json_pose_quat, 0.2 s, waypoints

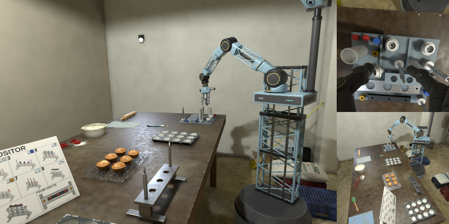R -22 -734 187, -6 10 -99, 87 50 0, 69, tips 0 -52 176, 30 125 157, 0 40 178, -30 125 157. Base. Camera 1807 726 566, -64 -74 -20, -75 66 -3
{"arm": {"position": [-0.022, -0.734, 0.187], "rotation": [0.050, -0.499, -0.865, -0.029], "gripper": 0.069, "thumb": [0.000, -0.052, 0.176], "index": [0.030, 0.125, 0.157], "middle": [0.000, 0.040, 0.178], "ring": [-0.030, 0.125, 0.157]}, "base": [0.000, 0.000, 0.000]}

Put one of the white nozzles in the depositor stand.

{"arm": {"position": [-0.028, -0.726, 0.173], "rotation": [0.037, -0.501, -0.864, -0.020], "gripper": 0.057, "thumb": [0.000, -0.042, 0.176], "middle": [0.000, 0.037, 0.178]}}
